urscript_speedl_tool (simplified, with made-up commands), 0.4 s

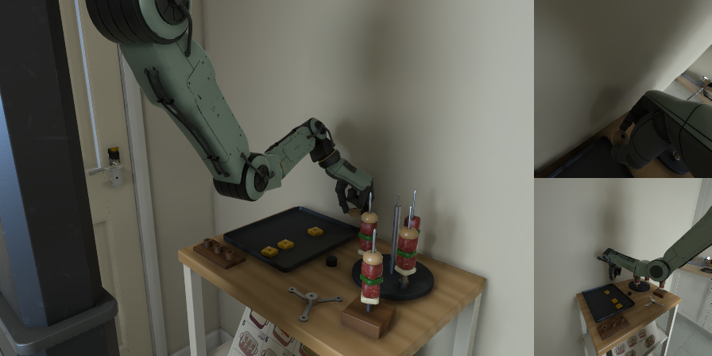R 248 492 1182, 5 99 14, 93 0 -37, 17, tips 19 31 148, 20 80 150, 8 54 76, -14 50 69. Base. Camera 584, 0 32 95, 100 1 0

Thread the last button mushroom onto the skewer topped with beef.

speedl(in_tool([-0.081, 0.135, -0.167, 0.02, -0.01, -0.17]), a=5)
rq_move(251)
set_thumb([0.000, 0.000, 0.000])
set_index([0.000, 0.000, 0.000])
set_middle([0.000, 0.000, 0.000])
set_ring([0.000, 0.000, 0.000])
set_base([0.000, 0.000, 0.000])
